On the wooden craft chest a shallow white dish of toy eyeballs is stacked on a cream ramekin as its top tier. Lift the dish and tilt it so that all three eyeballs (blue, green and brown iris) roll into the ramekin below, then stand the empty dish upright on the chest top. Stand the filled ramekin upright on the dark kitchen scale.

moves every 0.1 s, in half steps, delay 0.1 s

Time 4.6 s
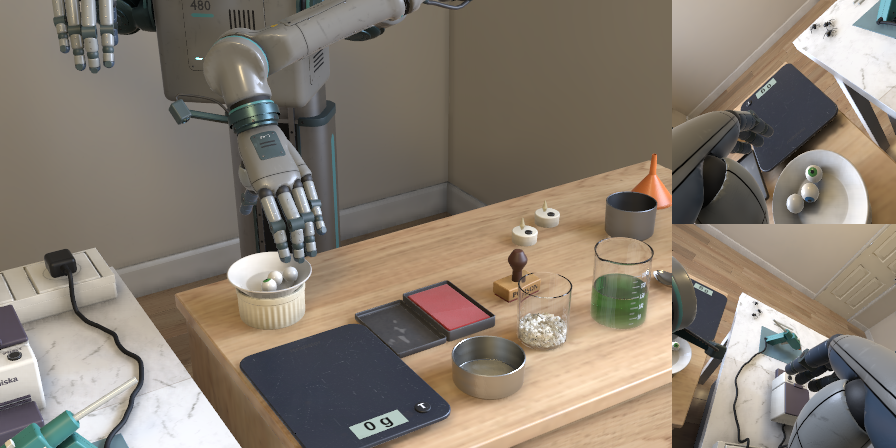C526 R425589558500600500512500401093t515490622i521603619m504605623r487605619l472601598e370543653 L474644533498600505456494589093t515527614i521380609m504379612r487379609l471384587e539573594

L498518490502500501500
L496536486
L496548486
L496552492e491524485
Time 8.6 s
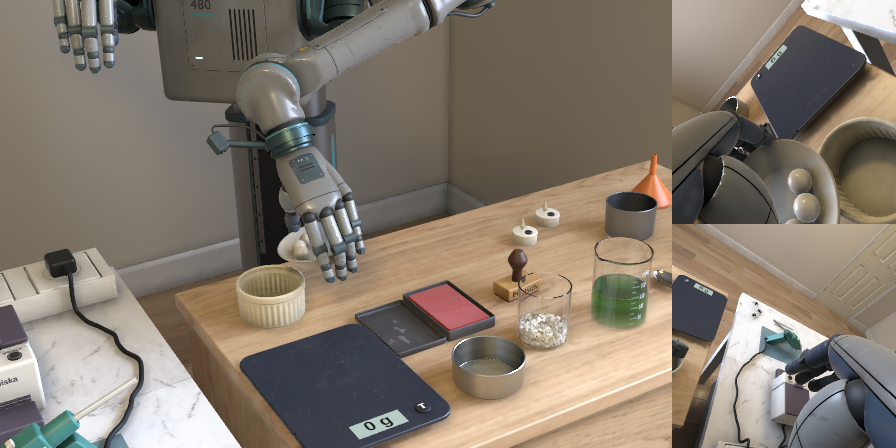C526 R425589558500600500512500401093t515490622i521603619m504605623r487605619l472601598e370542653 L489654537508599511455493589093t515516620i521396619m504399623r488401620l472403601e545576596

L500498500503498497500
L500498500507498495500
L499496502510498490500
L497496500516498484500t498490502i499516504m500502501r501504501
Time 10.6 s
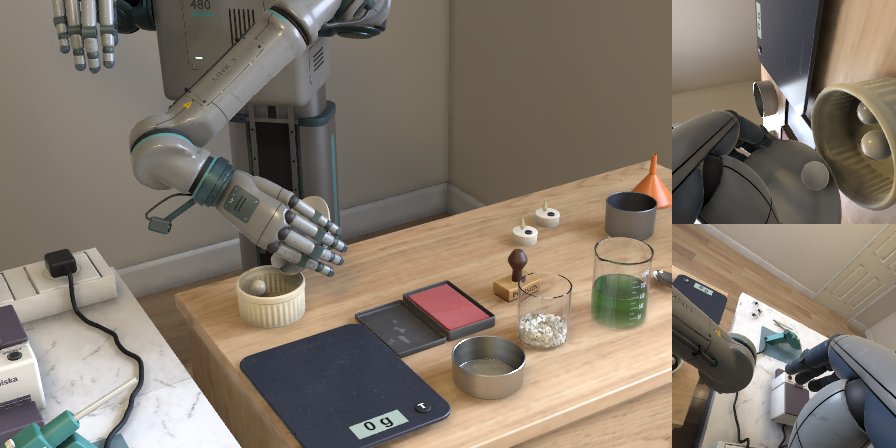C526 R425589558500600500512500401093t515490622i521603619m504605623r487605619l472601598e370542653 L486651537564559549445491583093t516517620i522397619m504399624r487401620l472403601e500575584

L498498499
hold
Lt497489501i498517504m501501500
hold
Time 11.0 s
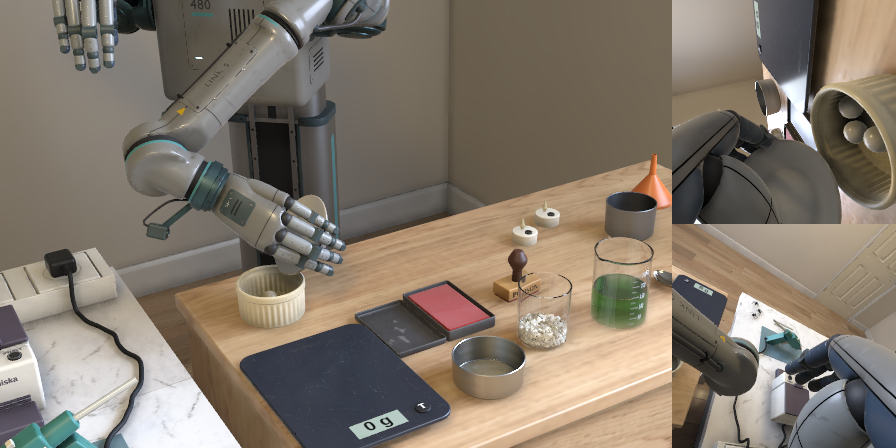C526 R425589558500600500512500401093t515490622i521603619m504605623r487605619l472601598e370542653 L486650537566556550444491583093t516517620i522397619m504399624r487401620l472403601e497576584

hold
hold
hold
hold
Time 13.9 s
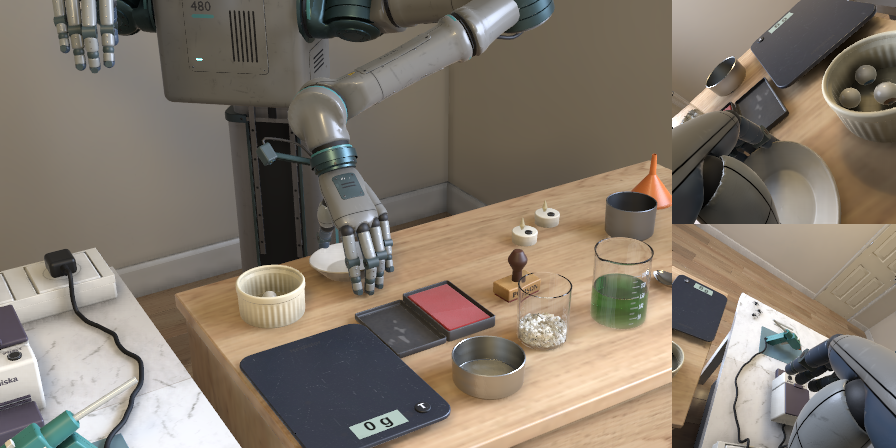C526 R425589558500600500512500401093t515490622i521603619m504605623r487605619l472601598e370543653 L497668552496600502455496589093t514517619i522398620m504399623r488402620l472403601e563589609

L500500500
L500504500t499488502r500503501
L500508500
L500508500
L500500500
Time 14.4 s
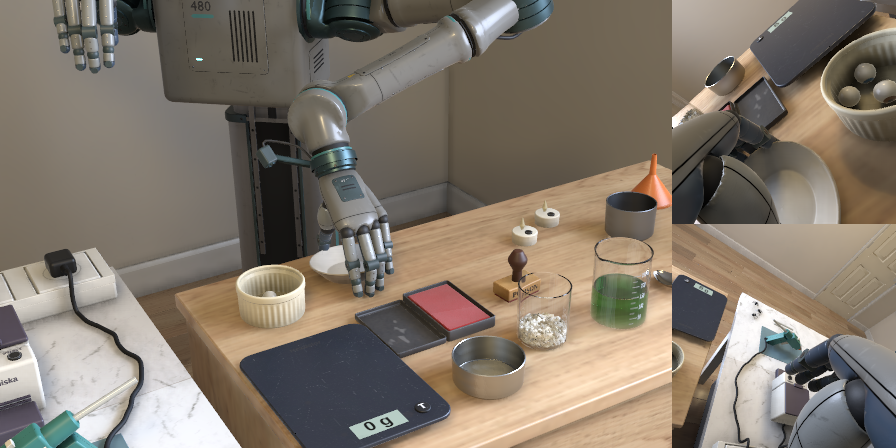C526 R425589558500600500512500401093t515490622i521603619m504605623r487605619l472601598e370543653 L497668552496600502455497589093t515517619i522398620m504399623r488402620l472403601e562589609

hold
hold
hold
Lt500488502m501500500r500502500
hold
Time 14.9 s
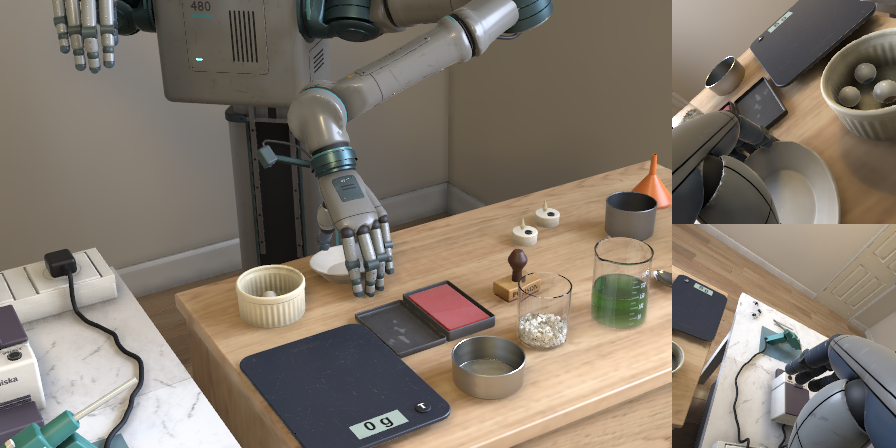C526 R425589558500600500512500401093t515490622i521603619m504605623r487605619l472601598e370543653 L498668552496600502455497589093t515517619i522398620m504399623r488402620l472403601e562589609

Lt499489502i499513503
Lt497496501i499505501r500501500
Lt499501500i500499500m500499500r500499500
Lt499503498i500498499m500497500r500497501l500498499
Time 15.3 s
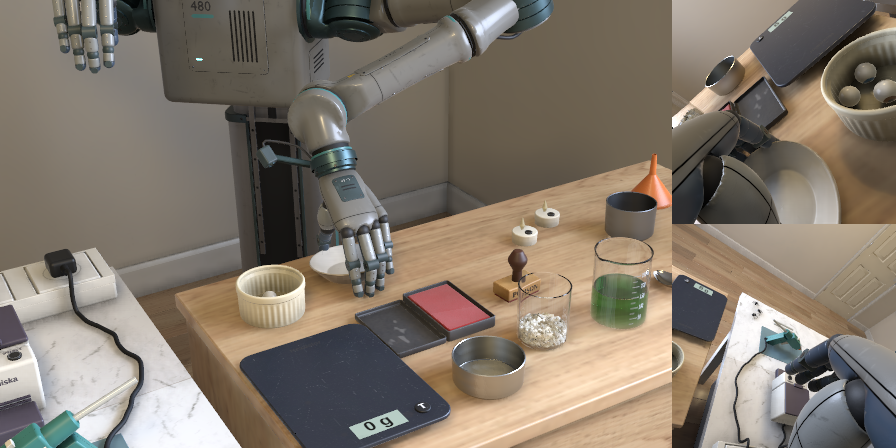C526 R425589558500600500512500401093t515490622i521603619m504605623r487605619l472601598e370543653 L498668552496600502455496589093t515518619i521397619m504399623r487402620l472403601e562589609

Lt502504497i500496498m500495499r500495500l500496498
Lt501508496i500492495m500485493r501488495l501490493
Lt497506496i500490493m500487493r501488494
Lt499499499i500493495m500492495
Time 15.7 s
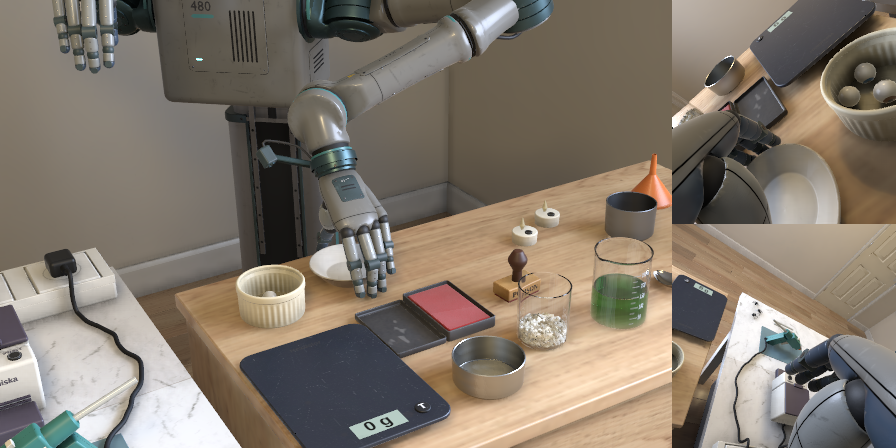C526 R425589558500600500512500401093t515490622i521603619m504605623r487605619l472601598e370543653 L497668552496600502455496589093t516525616i522390616m504388619r488392618l473396597e562589609

L502498501t500495502i500497498r500494497l499495496
L502482501
L500458500
L494428495t500499500
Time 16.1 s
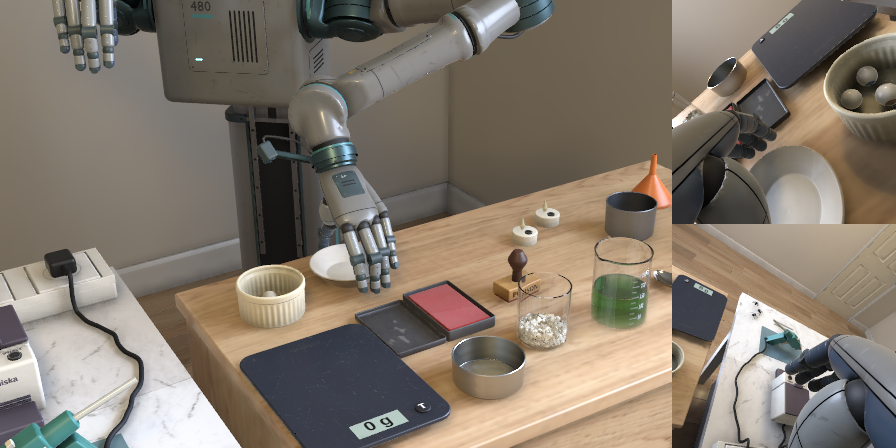C526 R425589558500600500512500401093t515490622i521603619m504605623r487605619l472601598e370543653 L498666552496600502455496589093t515521617i522385612m504384616r488384614l472390592e563589610

L485408490
L462422471501502498500
L435454449503502497500e432436444
L420482439504502498500e409446431
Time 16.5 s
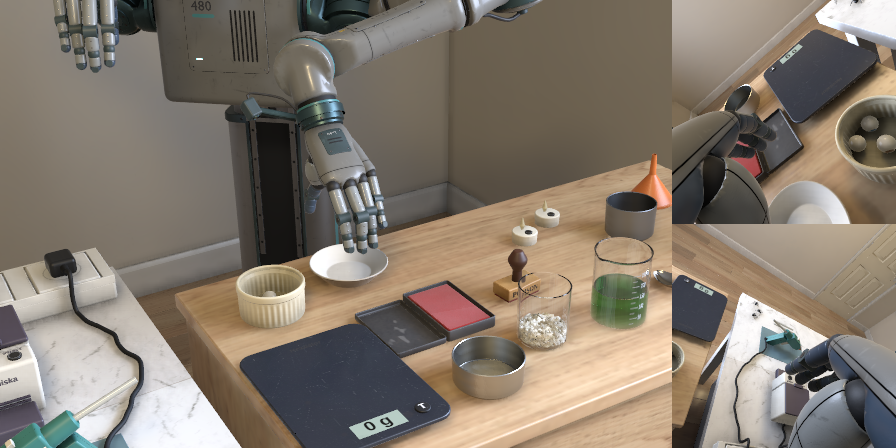C526 R425589558499600500512500401093t515490622i521603619m504605623r487605619l472601598e370543653 L492649547496600502456496589093t515520617i522385613m504384616r488384613l472389592e561582609

L417494437504500498500e407462434
L434500451
L456500469
L480500486
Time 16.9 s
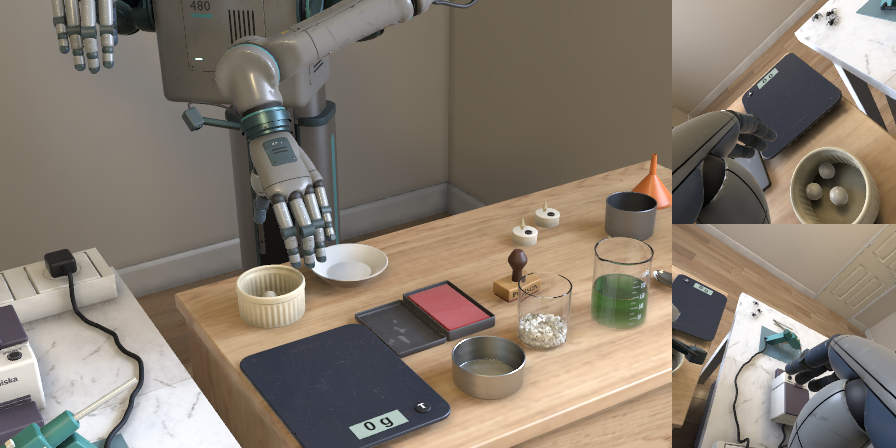C526 R425589558500600500512500401093t515490622i521603619m504605623r487605619l472601598e370543653 L477648535498600505455495589093t515520617i522385613m504384616r488384613l472389592e542573596

hold
hold
L501500498
hold
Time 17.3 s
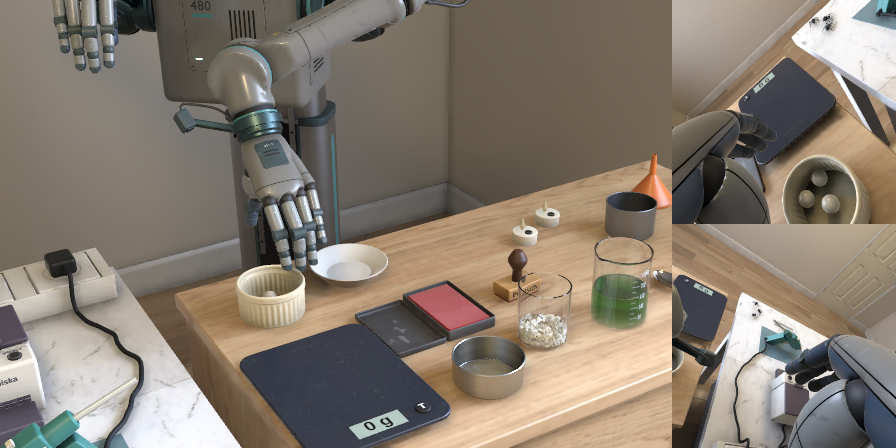C526 R425589558500600500512500401093t515490622i521603619m504605623r487605619l472601598e370543653 L475648534498600504455495589093t515520617i522385613m504384616r488384613l472389592e539572594

L500506497t500496502i500506503m500505503r500505503l500504503
L496518492t500495502
L493532486i500502502m500502502
L491544485501502498500t500496501i499500500m500499499
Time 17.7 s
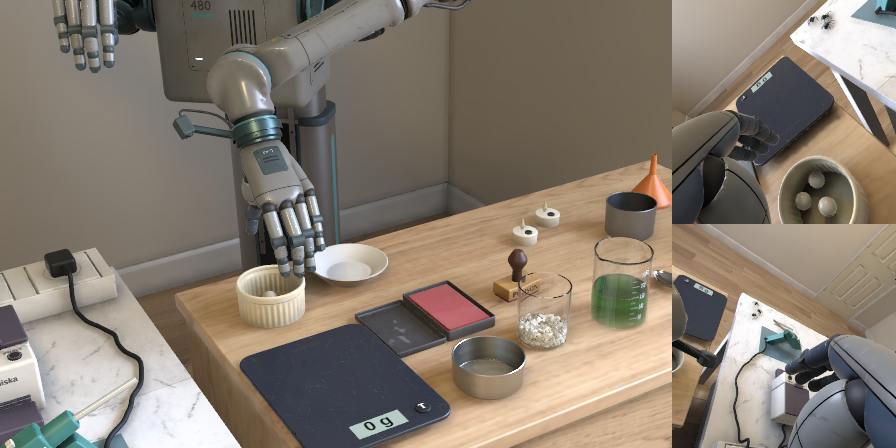C526 R425589558500600500512500401093t515490622i521603619m504605623r487605619l472601598e370543653 L475651533497600504455495589093t515517618i522390615m504388619r488388616l472393594e538573593

L493554489t500502499i500501501m500501501e486524483
L497554495500500500500t500500501i500502501m500501501e490528484
L498544499t500494501i500506502m500504501
L500532500t500499501i499500500m500501501
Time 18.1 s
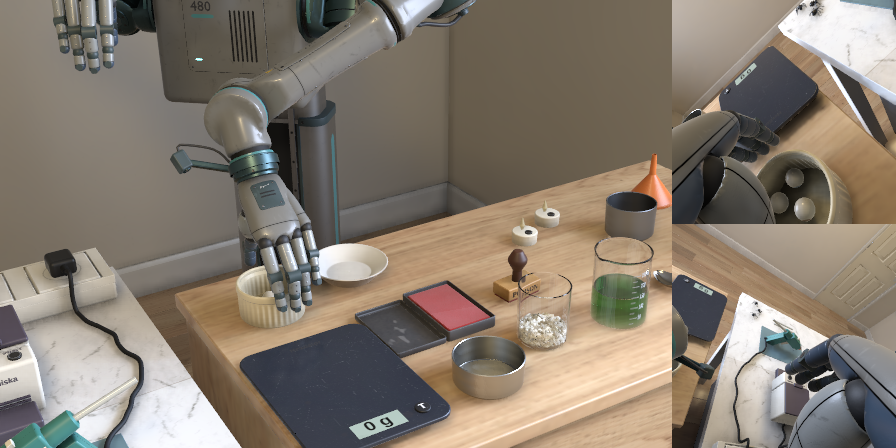C526 R425589558500600500512500401093t515490622i521603619m504605623r487605619l472601598e370543653 L473662531498600505456494590093t515516619i521391616m504389619r488389616l472393595e535578590

L500520500i500498499
Lm500499500
hold
Lt500497502i500503502m500504502r499505502l500503502
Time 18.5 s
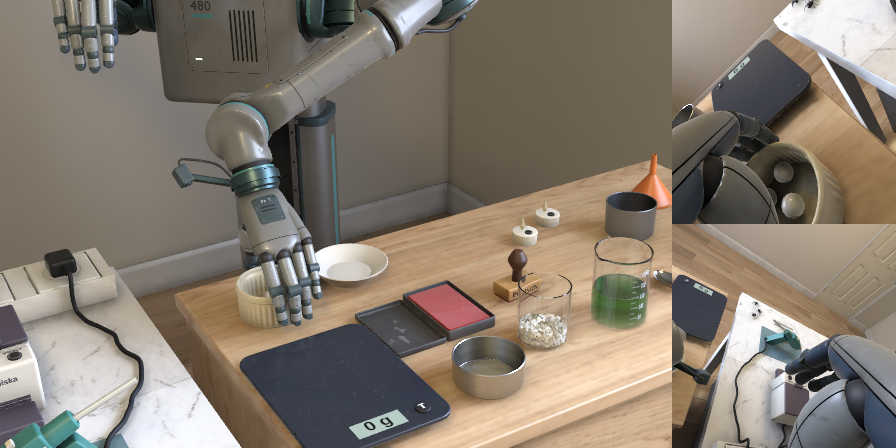C526 R425589558500600500512500401093t515490622i521603619m504605623r487605619l472601598e370543653 L473665531498600505456495590093t515515620i521391616m504389620r488389616l472393595e534579589

Lt500487502i500511505m500512503r499513503l500509506
Li500511505m500512503l500509506
Li500510504m500510501r500511501l500508505
Lt500498501i500499500m500512500r500513500l500507503
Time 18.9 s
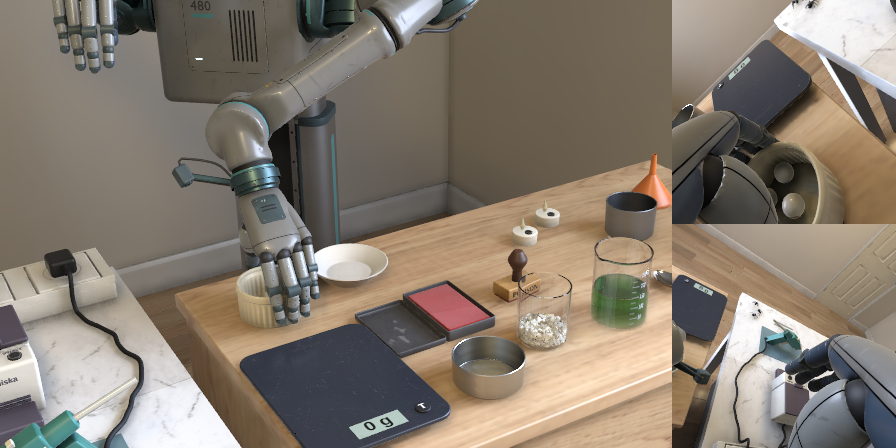C526 R425589558500600500512500401093t515490622i521603619m504605623r487605619l472601598e370543653 L473665531498600505456495590089t515504621i521400620m504401623r487401619l472402600e534579589

Lt501510498i500495498m500511500r500512500l500509504
Lt501501500i500501500m500499500r500501500l500502501
Lt501486501i500507502m500498500
Lt500475502i500512503m500501500
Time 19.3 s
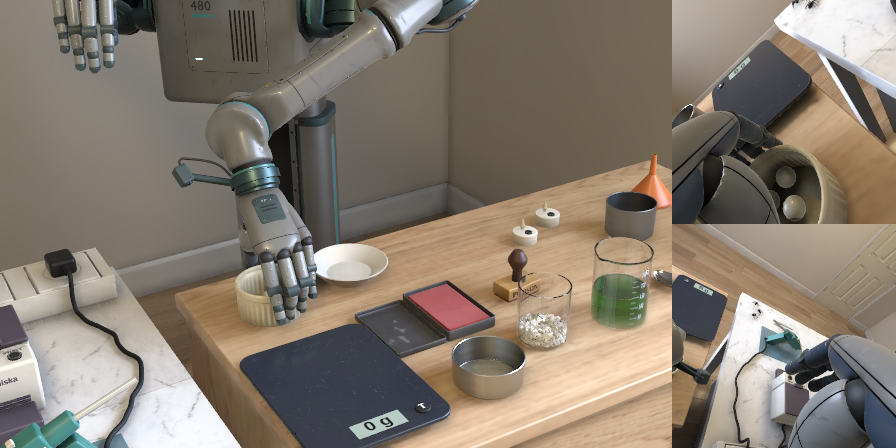C526 R425589558500600500512500401093t515490622i521603619m504605623r487605619l472601598e370543653 L473665531498600505456495590090t515508621i521399620m504408623r487410620l472408603e534579589

Lt500474501i500511503m500504500
Lt500478500i499512502m500505500
Lt501478500
hold
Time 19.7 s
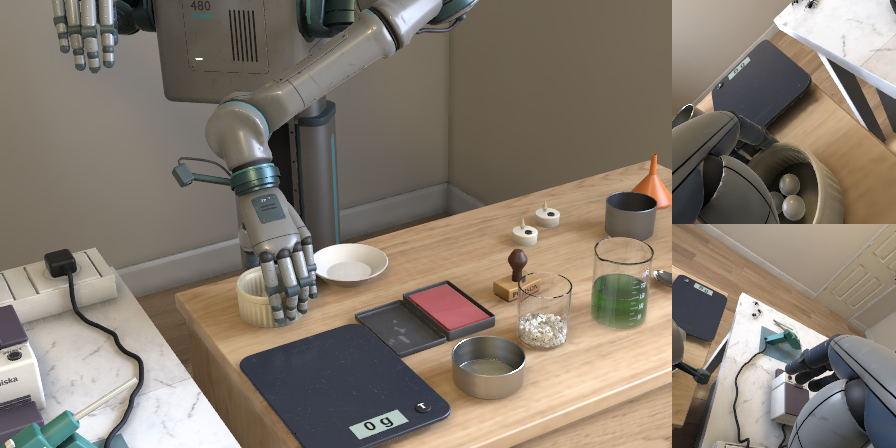C526 R425589558500600500512500401093t515490622i521603619m504605623r487605619l472601598e370543653 L473665531498600505456494590082t515502622i521402621m504407623r487408619l472407603e534579589

Li499509502
hold
hold
L500494500
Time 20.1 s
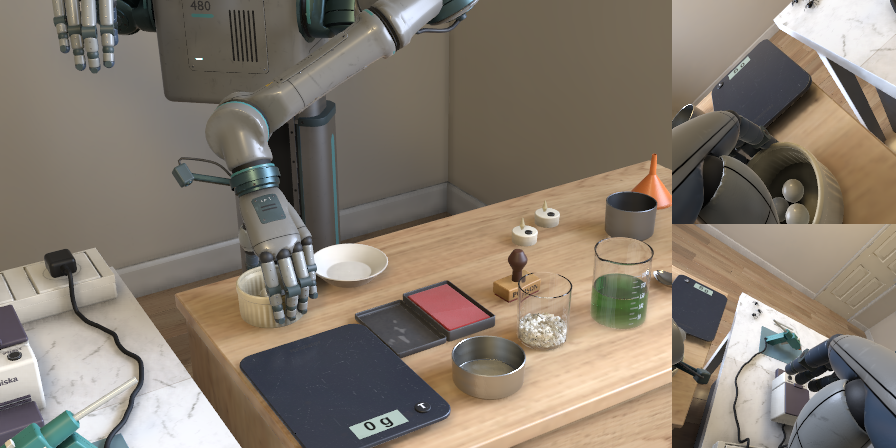C526 R425589558500600500512500401093t515490622i521603619m504605623r487605619l472601598e370543653 L473665531498600505456494590083t515502622i521401621m504407623r487408619l472407603e534579589

L500482500i499512502
L501462498
L502446494
L513446472
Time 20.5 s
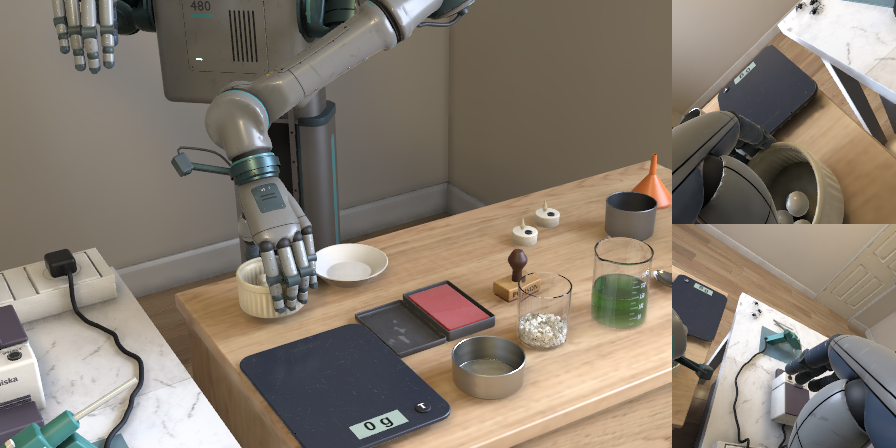C526 R425589558500600500512500401093t515490622i521603619m504605623r487605619l472601598e370543653 L474660531498600505456495590082t515502622i521403621m504407623r487408619l472407603e534577590

L526460441e509506502
L535478420
L538494412
L538498410499500502500
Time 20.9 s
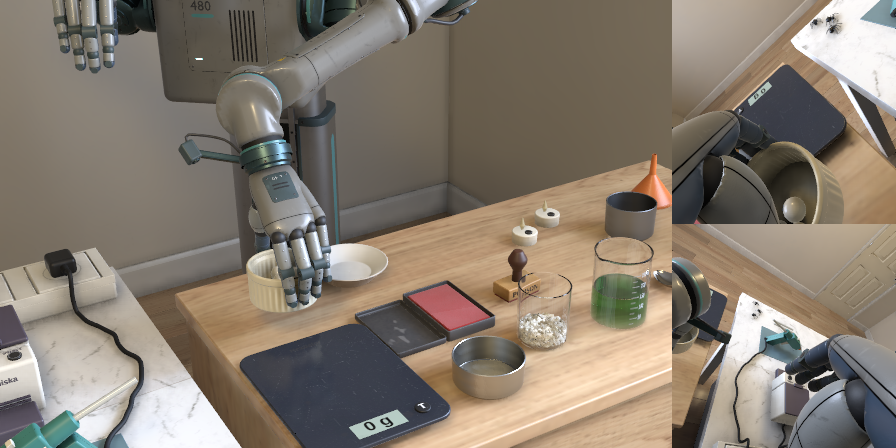C526 R425589558500600500512500401093t515490622i521603619m504605623r487605619l472601598e370543653 L480653517498600506456494589081t515502622i521404621m504406623r487408619l472407603e535577590

L538498407
L539498405e472530480
L538500410e467534478
L532512423
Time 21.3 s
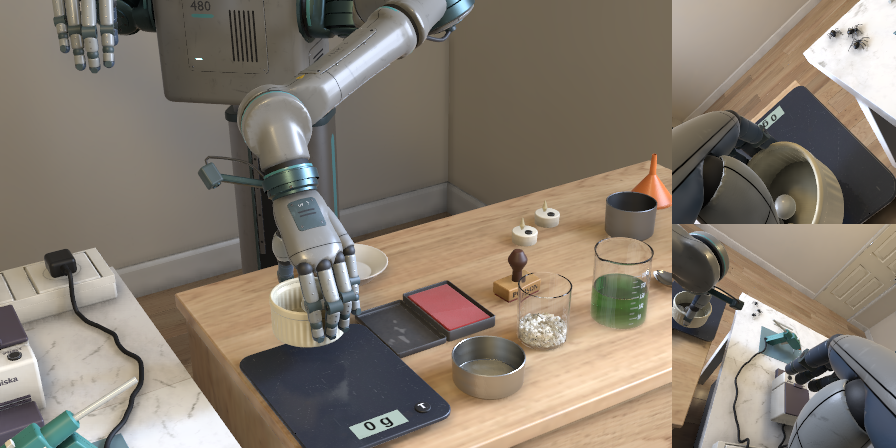C526 R425589558500600500512500401093t515490622i521603619m504605623r487605619l472601598e370543653 L488653497498600506456494589081t515502622i521404621m504406623r487408619l472407603e530582586

L524524442
L512528466
L503522487t500479500i500509502m500506500
L498512499
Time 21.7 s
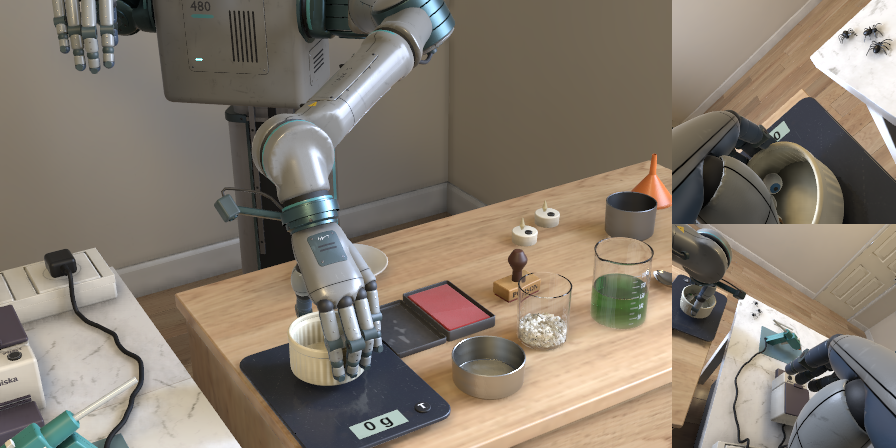C526 R425589558500600500512500401093t515490622i521603619m504605623r487605619l472601598e370543653 L493657487498600505456494589081t515502622i521403621m504406623r487408619l472407603e523589583

L499504502
hold
hold
L500500500
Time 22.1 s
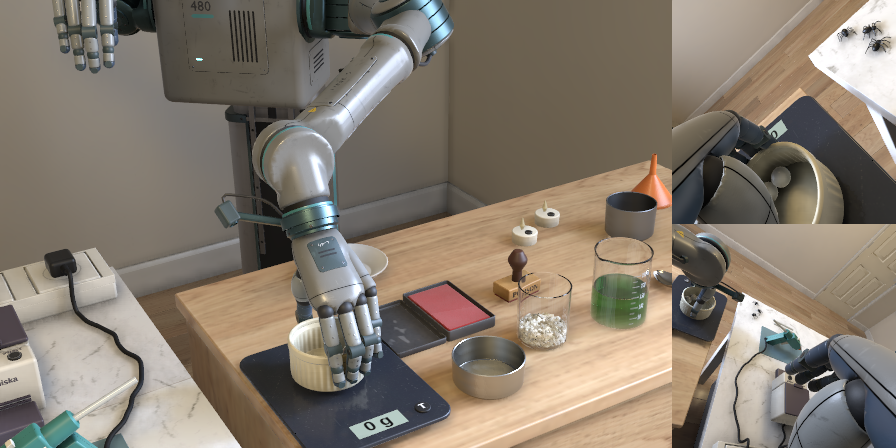C526 R425589558500600500512500401093t515490622i521603619m504605623r487605619l472601598e370543653 L493659487498600505456495590082t515502622i521402621m504406623r487408619l472407603e523589583

L500504500
L500506500
L499508502
L500508500
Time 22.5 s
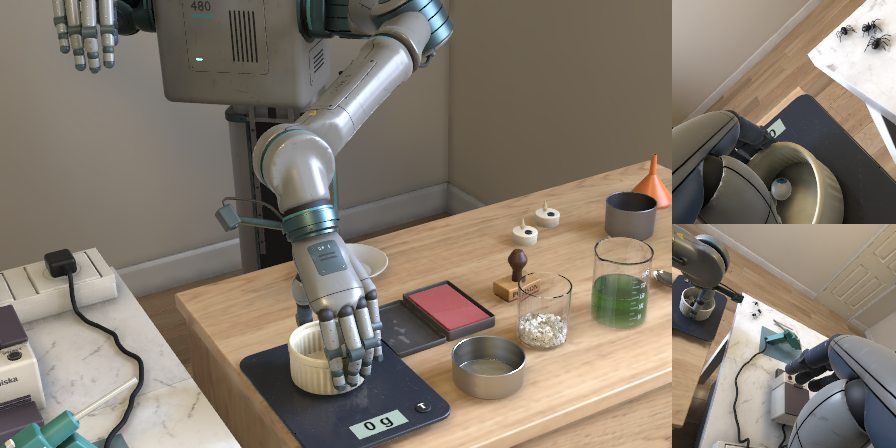C526 R425589558500600500512500401093t515490622i521603619m504605623r487605619l472601598e370543653 L493660487498600505456495590082t515502622i521402621m504406623r487408619l472407603e523590582

L500508500
L500508500
L500498500
hold
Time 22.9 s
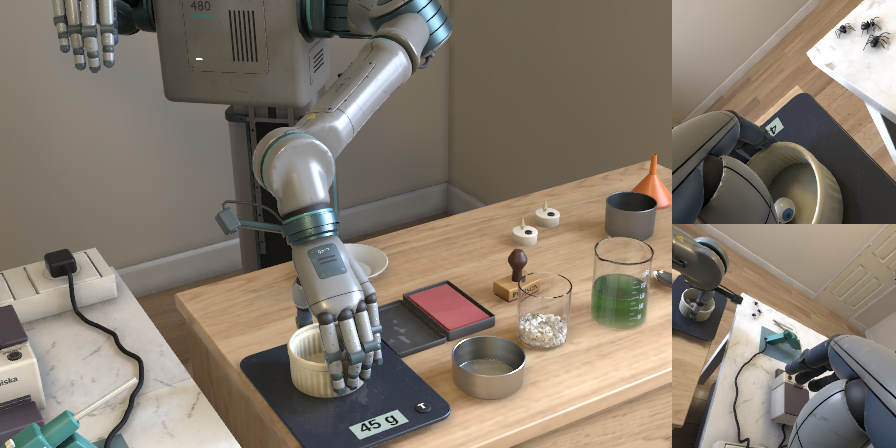C526 R425589558500600500512500401093t515490622i521603619m504605623r487605619l472601598e370543653 L493661487498600505456495590082t515502622i521402621m504407623r487408619l472407603e522590582

hold
hold
hold
hold
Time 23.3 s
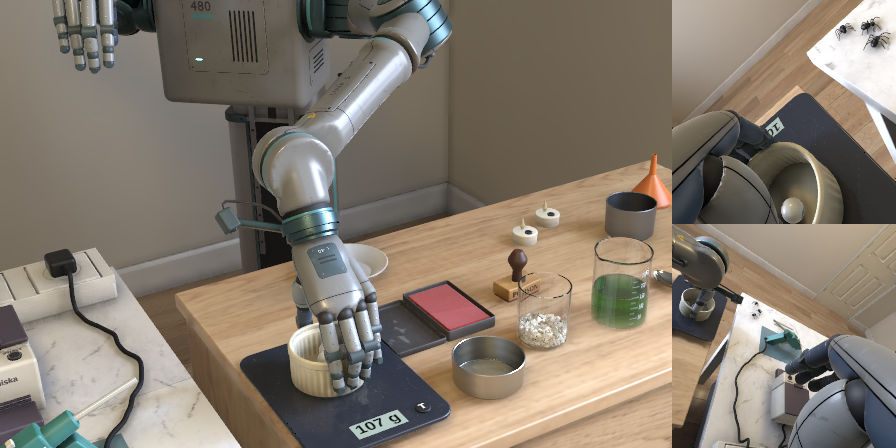C526 R425589558500600500512500401093t515490622i521603619m504605623r487605619l472601598e370543653 L493661487498600505456495590082t515502622i521402621m504407623r487408619l472407603e523590582

L500500500t501489501i500505501m500503500
Lt500499500i499500500m500499500
Lt500502500i500498499m500498500r500498500l500498499
Lt500504500i500496498m500496500r500495500l500496498
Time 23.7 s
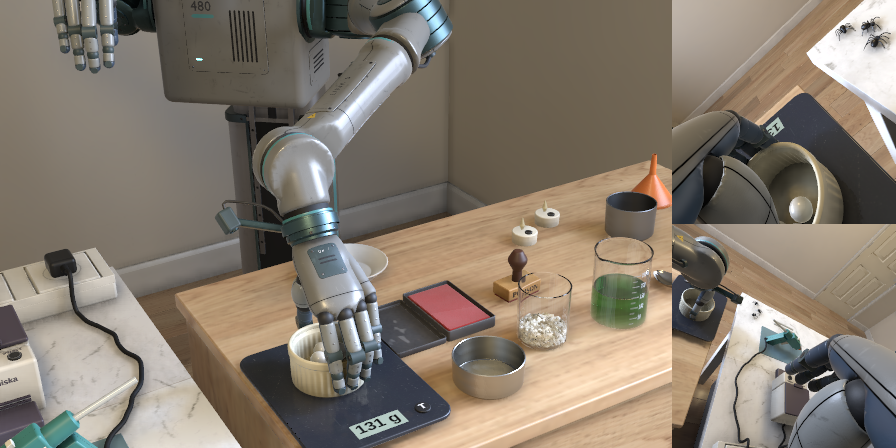C526 R425589558500600500512500401093t515490622i521603619m504605623r487605619l472601598e370543653 L493661487498600505456495590085t515503622i521401620m504406623r487408619l472407603e523590582

Lt500510498i500487493m500486498r500490500l500490494
Lt500510498i500489494r500488499l500492496
Lt500506498i500495497l500494496
Li500503502r500494498l500497498
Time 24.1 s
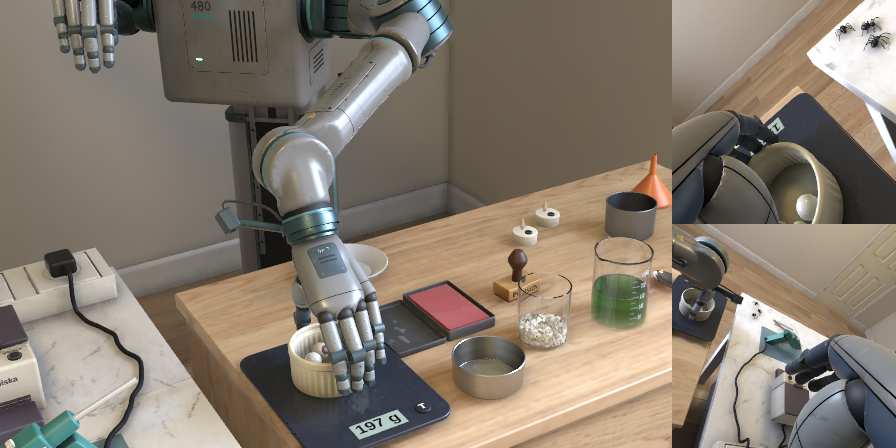C526 R425589558500600500512500401093t515490622i521603619m504605623r487605619l472601598e370543653 L493661487498600505456495590093t514513620i521389614m504393621r487396619l472398598e523590582

L500492500t500506496i500497499m500493496r500491495l500492494
L500474500t500506497r500492495
L500452503r500494497
L500434503
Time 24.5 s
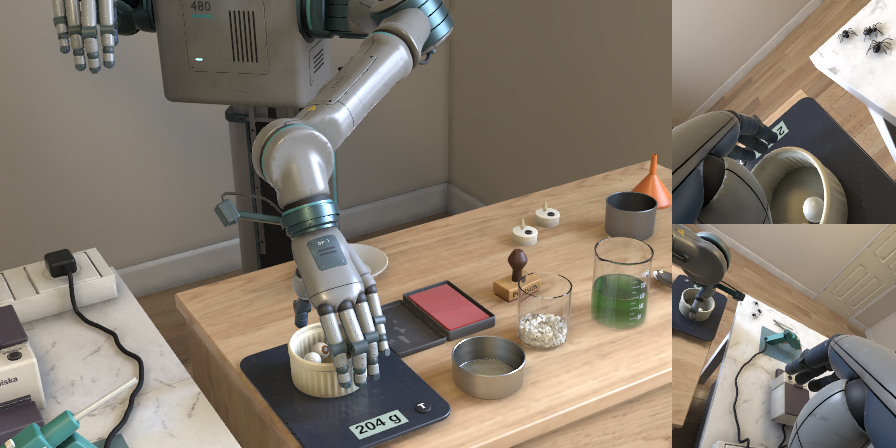C526 R425589558500600500512500401093t515490622i521603619m504605623r487605619l472601598e370543653 L493657487498600505456495590093t515519617i521387614m504386618r487386614l472390592e523589583

L501422508
L502422520e523466516
L503424534e536466522
L505430548e544464528
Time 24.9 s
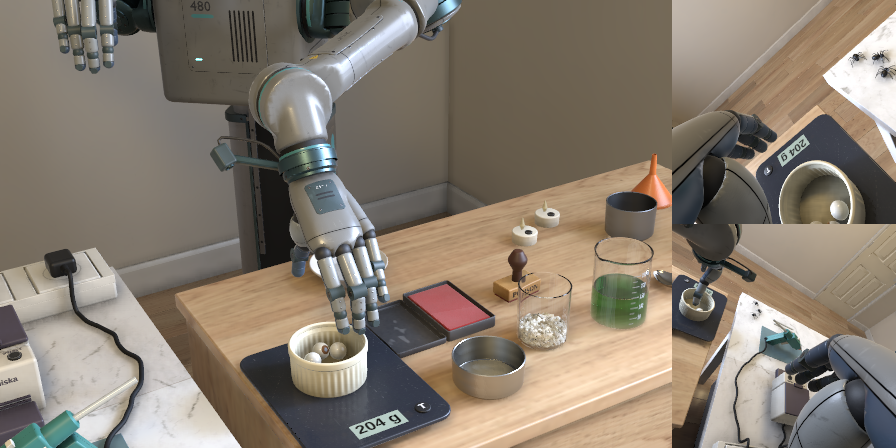C526 R425589558500600500512500401093t515490622i521603619m504605623r487605619l472601598e370543653 L493640490498600504456495590093t515520617i521386613m504385617r487384614l472389592e526582585

L505444551e540468527
L504462539e529480521
L502480523
hold
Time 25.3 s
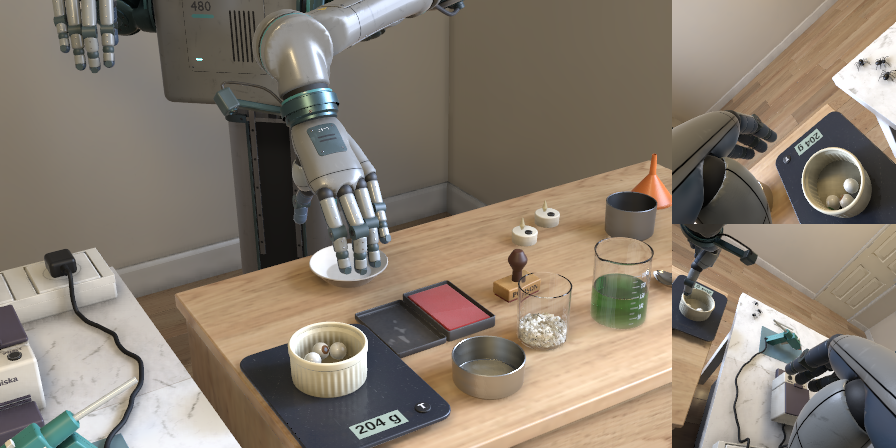C526 R425589558500600500512500401093t515490622i521603619m504605623r487605619l472601598e370543653 L494630498498600504456495590093t515520617i521386613m504385617r487384614l472389592e534575591

hold
hold
hold
hold
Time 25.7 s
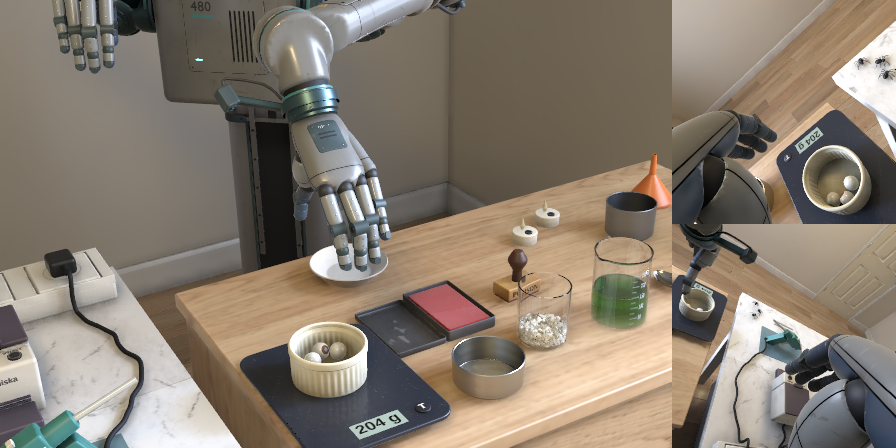C526 R425589558500600500512500401093t515490622i521603619m504605623r487605619l472601598e370543653 L494629499497600505456495590093t515520617i521386613m504385617r487384614l472389592e535575591

hold
L500500500
hold
hold
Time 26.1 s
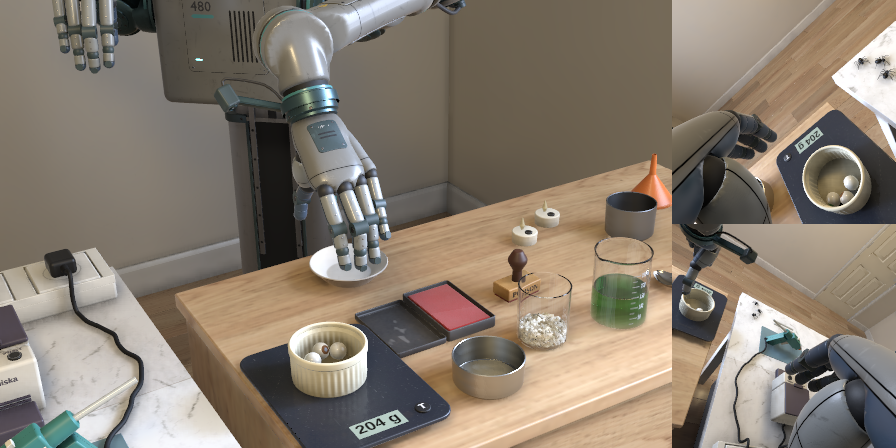C526 R425589558500600500512500401093t515490622i521603619m504605623r487605619l472601598e370543653 L494629499498600505456495590093t515520617i521386613m504385617r487384614l472389592e535575591

hold
hold
hold
hold
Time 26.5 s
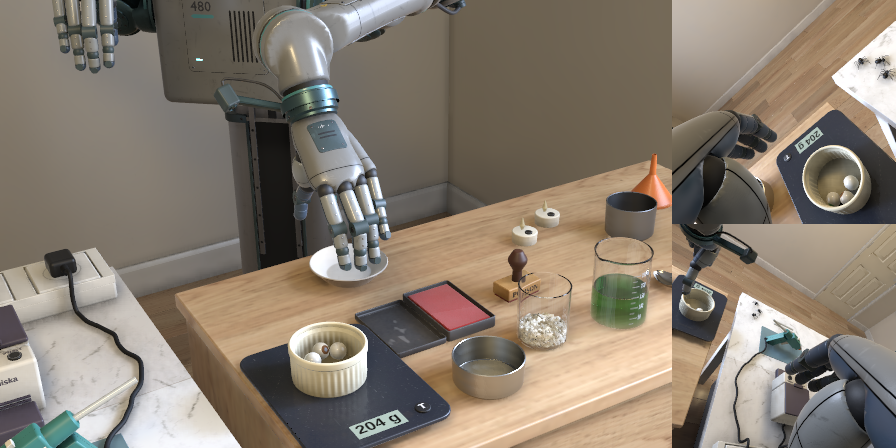C526 R425589558500600500512500401093t515490622i521603619m504605623r487605619l472601598e370543653 L494629499498600505456495590093t515520617i521386613m504385617r487384614l472389592e535575591

done
